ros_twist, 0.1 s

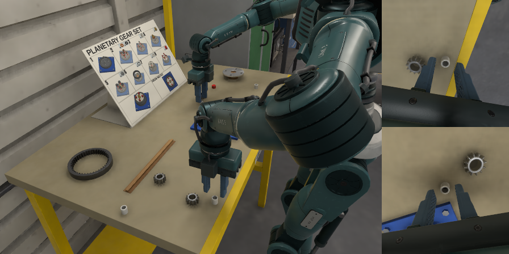R 479 -84 36, 1 0 -100, -14 -99 0, 33. L 247 355 43, 0 0 -100, -100 0 0, 32. Base. Camera 58 828 563, 39 -74 -55, -90 -44 -4

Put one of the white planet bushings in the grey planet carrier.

right_twist: {linear: {x: 0.002, y: -0.002, z: -0.037}, angular: {x: 0.00, y: 0.00, z: 0.00}}
right_gripper: {position: 0.033}
left_twist: {linear: {x: 0.000, y: 0.000, z: 0.000}, angular: {x: 0.00, y: 0.00, z: 0.00}}
left_gripper: {position: 0.032}
cmd_vel: {linear: {x: 0.000, y: 0.000}, angular: {z: 0.00}}
